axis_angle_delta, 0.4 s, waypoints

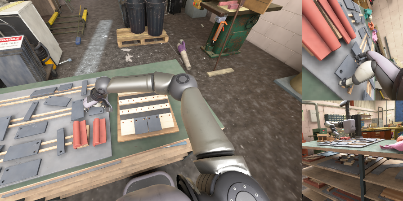R 507 176 846, 23 1 -97, 1 100 1, 46, tips 13 -1 105, 13 79 105, 5 37 56, -8 34 51. Base. Head -14 53. Camera 123 -19 1344, 59 -15 -80, -25 -97 0

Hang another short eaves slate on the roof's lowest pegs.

position: -0.4 -0.6 3.4; gripper: 3.2; thumb: 0.0 1.3 0.1; index: 0.1 -1.3 0.1; middle: 0.0 0.0 -0.2; ring: 0.0 0.1 -0.2
base: 0.0 -0.1 0.0
